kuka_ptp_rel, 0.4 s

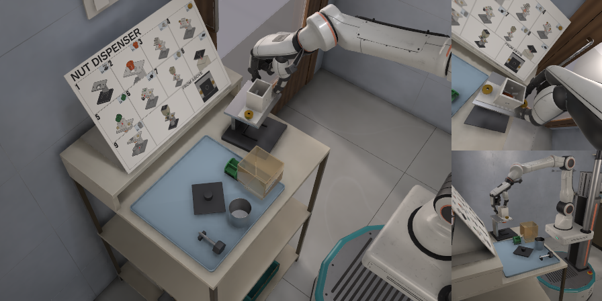R joints -3 -1 103 -16 48 -8, 636 47 161, 0 0 -100, 100 0 0, 13, tips 14 42 176, 30 89 178, 9 63 99, -14 59 88, -31 58 79. Torso joints 325. Camera 114 838 1138, 38 -45 -81, -76 -65 0

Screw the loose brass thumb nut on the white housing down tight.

GRIP(0.5)
SET_thumb({thumb_x 1.4, thumb_y 13.2, thumb_z -0.5})
SET_index({index_x 0.2, index_y -12.5, index_z -1.9})
